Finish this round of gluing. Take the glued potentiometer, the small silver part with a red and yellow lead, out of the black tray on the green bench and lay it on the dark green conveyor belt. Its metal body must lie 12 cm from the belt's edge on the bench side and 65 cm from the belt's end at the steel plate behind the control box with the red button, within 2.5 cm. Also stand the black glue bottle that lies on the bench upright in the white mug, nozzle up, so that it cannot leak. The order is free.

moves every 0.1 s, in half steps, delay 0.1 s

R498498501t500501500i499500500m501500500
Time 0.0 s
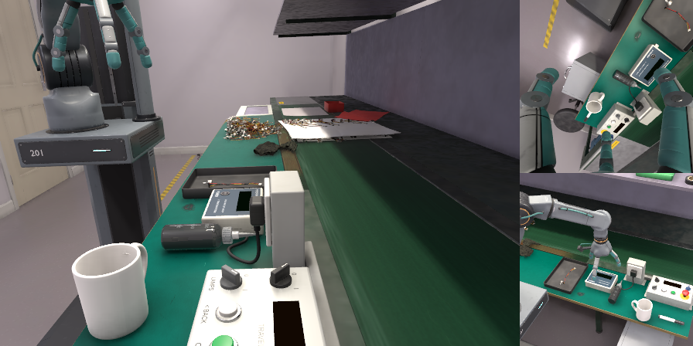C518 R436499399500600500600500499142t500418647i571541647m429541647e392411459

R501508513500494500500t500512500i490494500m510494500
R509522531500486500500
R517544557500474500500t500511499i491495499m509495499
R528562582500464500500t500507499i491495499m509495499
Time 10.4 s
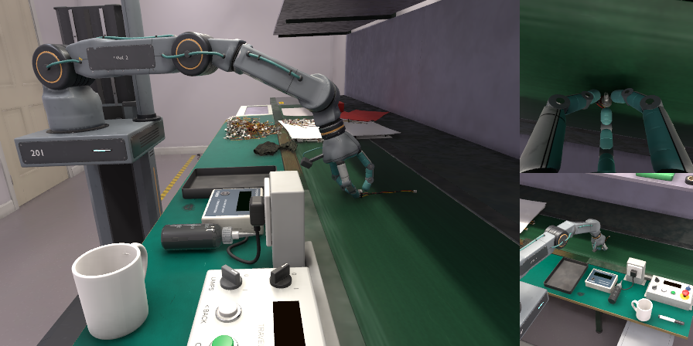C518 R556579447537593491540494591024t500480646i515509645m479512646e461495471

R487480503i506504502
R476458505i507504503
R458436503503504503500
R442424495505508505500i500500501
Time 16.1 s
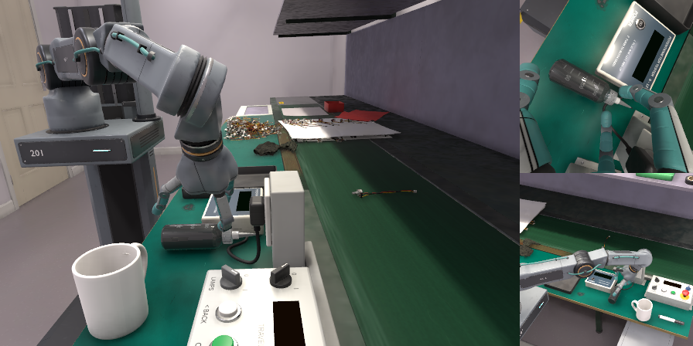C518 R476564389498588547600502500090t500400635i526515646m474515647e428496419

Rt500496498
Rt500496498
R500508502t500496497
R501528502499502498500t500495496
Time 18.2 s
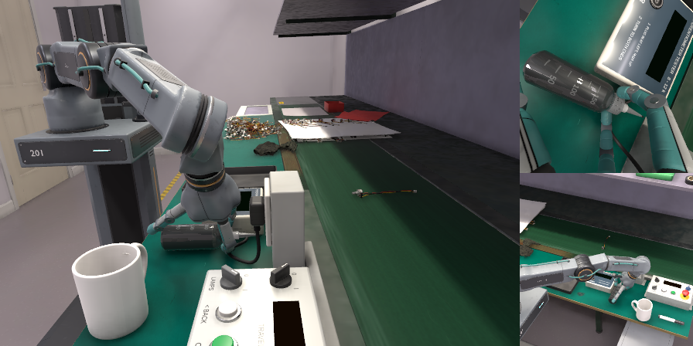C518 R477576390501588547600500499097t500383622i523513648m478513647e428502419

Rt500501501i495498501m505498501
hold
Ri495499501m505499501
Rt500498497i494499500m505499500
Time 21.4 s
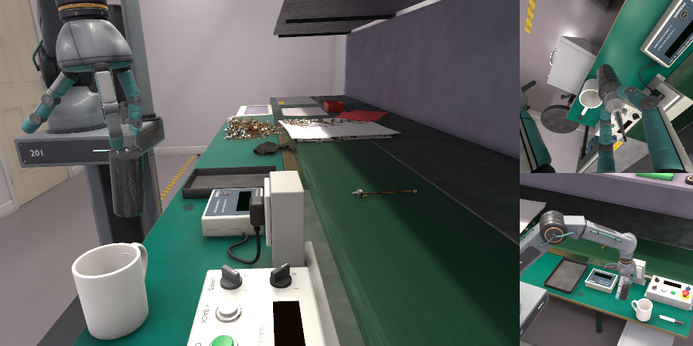C518 R445524369507600500600493499095t500381620i523513652m481510651e403433432

R502494394
R503496408
R502496429
R500496447
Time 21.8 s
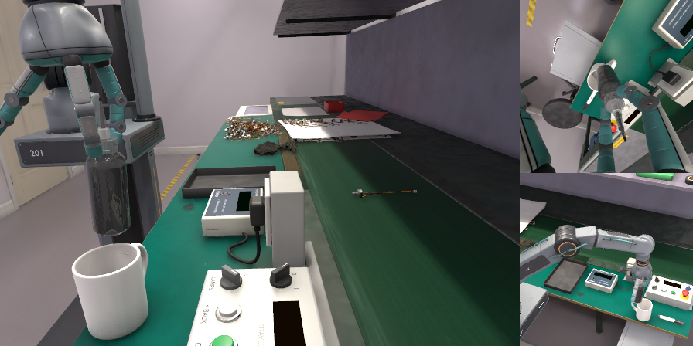C518 R446523352506600501600494499095t500381620i523513652m481510651e405449421

R499496469
hold
R499496496
hold
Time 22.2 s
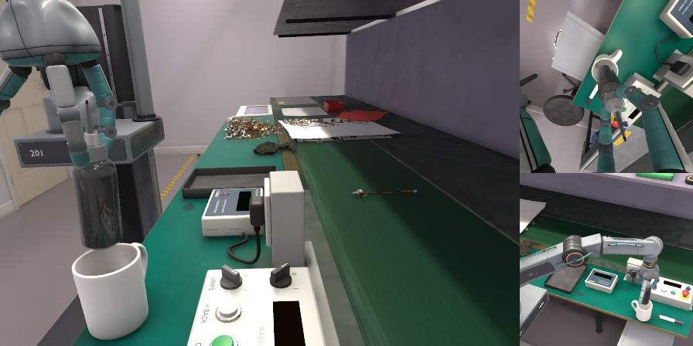C518 R446523345507600500600493499095t500381620i523513652m481510651e406459415

hold
R498496501
hold
hold
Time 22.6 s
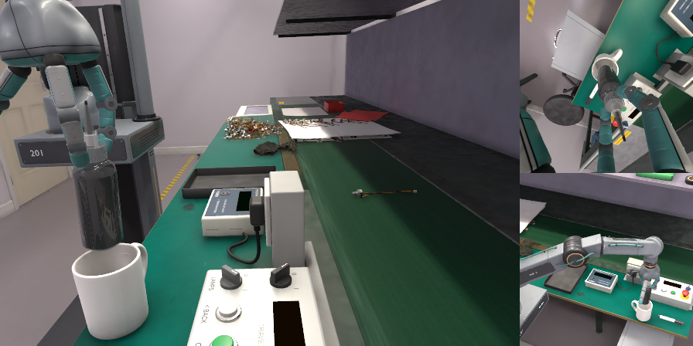C518 R447523345507600500600493499095t500381620i523513652m481510651e406459415

hold
hold
R498514500
R499536496
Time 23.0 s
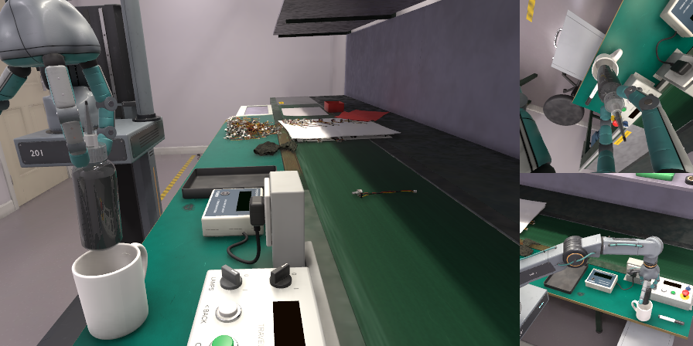C518 R446523345507600500600493499095t500381620i523513652m481510651e406459415

R499564496
R499582498
R498592501
R498594501
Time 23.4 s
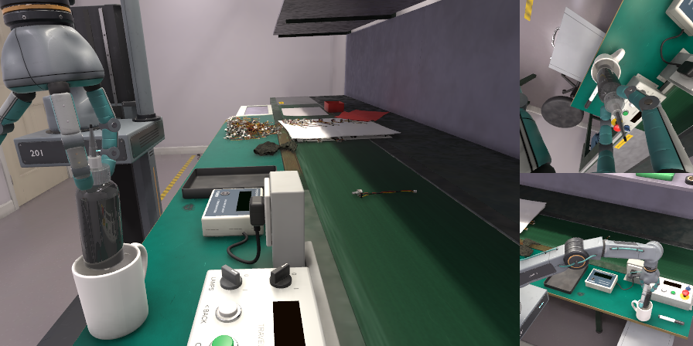C518 R447531344507600500600493499095t500381620i523513652m481510651e407462414

R498580501
R498564501
R498546501
R498534501
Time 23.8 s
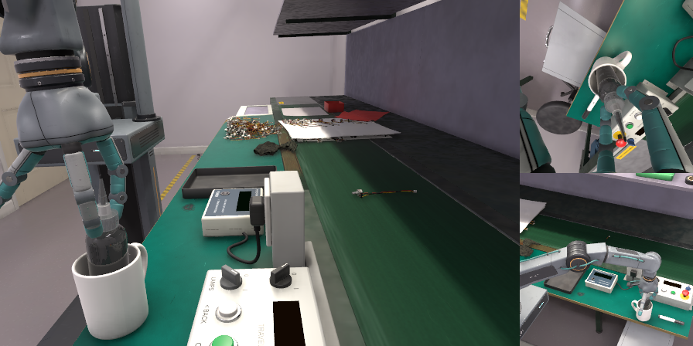C518 R447545344507600500600493499095t500381620i523513652m481510651e407466413

R498520501
hold
hold
hold
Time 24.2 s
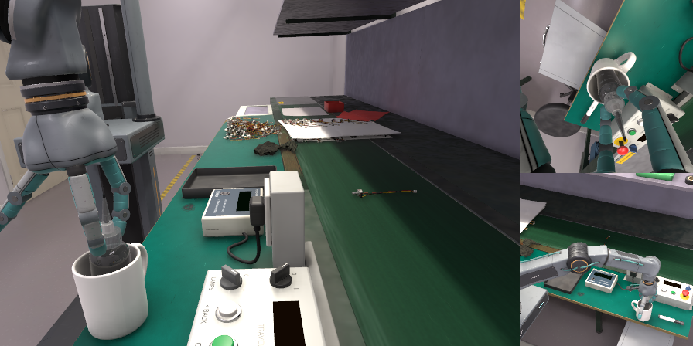C518 R447550344507600500600493499095t500381620i523513652m481510651e408468412

Ri495499499m505499499
Ri498500499m502500499
R498492501i501501500m499501500
R498488501i503502499m497502499
R498470501i504502499m496503499
R497450503t500515515i519511495m481512496
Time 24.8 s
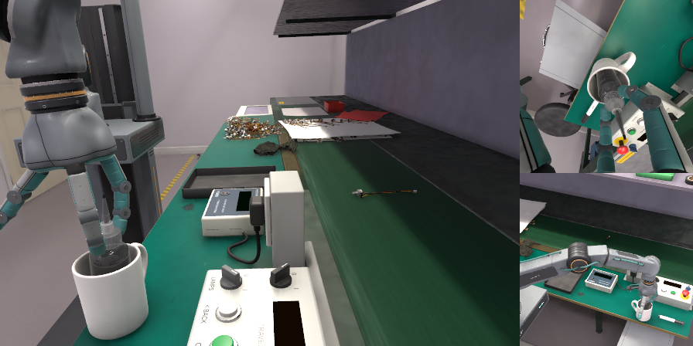C518 R447549344507600500600493499098t500381620i525514651m479510651e407467412

R498420501t500525521i534520495m465521496
R498396501t500526521i543524496m453528496
R498378501t500521513i530517498m466520498
R497376503t500513507i518510498m479513497
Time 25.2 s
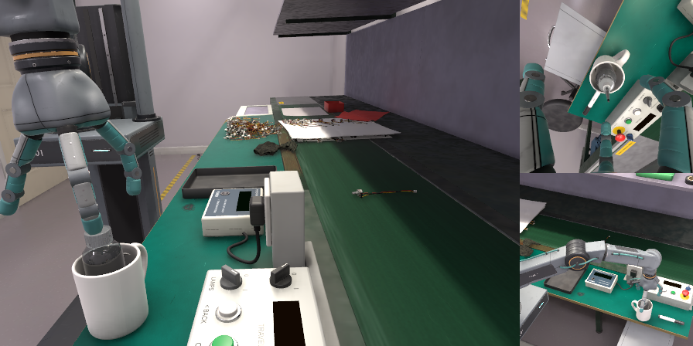C518 R447537344507600500600493499139t500405641i561535648m441534649e407463413

R497390503t500509503m493504498
R499412504t500505501
R500444502
Ri499500500
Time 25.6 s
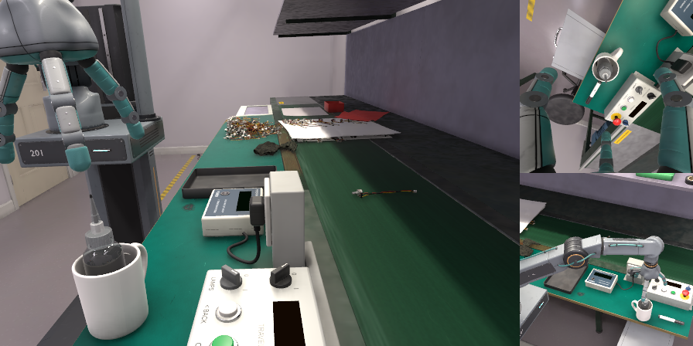C518 R447521344507600500600493499142t500417646i572541647m429541646e406460415

R498488501
hold
Rm501500500
hold
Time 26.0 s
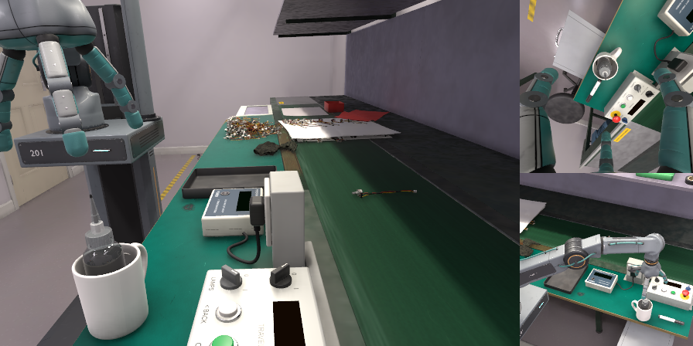C518 R447519344507600500600493499142t500418646i571541647m428541646e406461414

hold
hold
hold
hold
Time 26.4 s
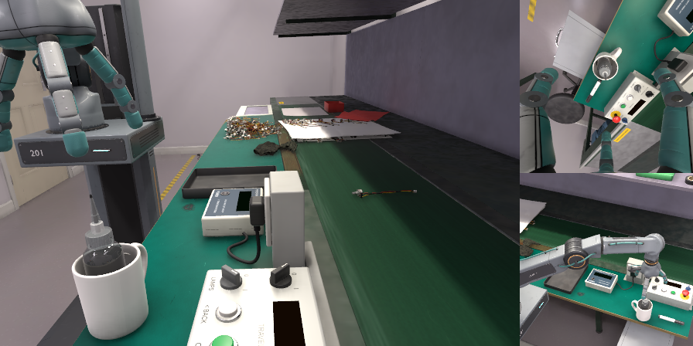C518 R447519344507600500600493499142t500418646i571541647m429541646e406461414

hold
hold
hold
hold
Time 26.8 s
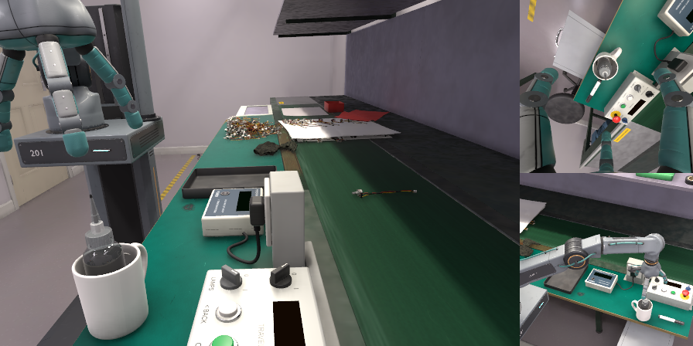C518 R447519344507600500600493499142t500418646i571541647m429541646e406461414

done
